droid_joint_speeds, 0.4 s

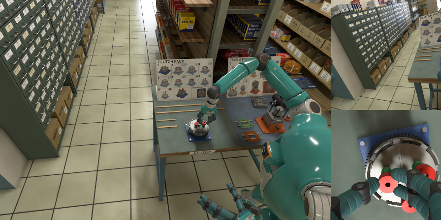R joints 121 58 -117 99 114 -61 32, 484 -190 111, 3 0 -100, 94 33 2, 14, tips 0 -16 145, 12 14 146, -12 16 146. L joints -6 52 53 137 -77 53 -124, 361 335 337, 81 -58 -7, -56 -75 -36, 126, tips 0 75 145, 12 -74 147, -12 -74 147. Torso joints 478. Base. Camera 445 679 1011, 23 -68 -70, -93 -36 4

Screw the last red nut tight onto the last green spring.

[0.19, -0.09, -0.26, -0.02, 0.19, 0.12, 1.91, 1.00, 0.000, 0.000, 0.000, 0.000, 0.000, 0.000, 0.000, 0.000, 0.000, 0.01, 0.01, 0.03, 0.01, 0.01, 0.00, 0.01, 0.00, 0.000, 0.000, 0.000, 0.000, 0.000, 0.000, 0.000, 0.000, 0.000, -0.004, 0.000, 0.000, 0.000]
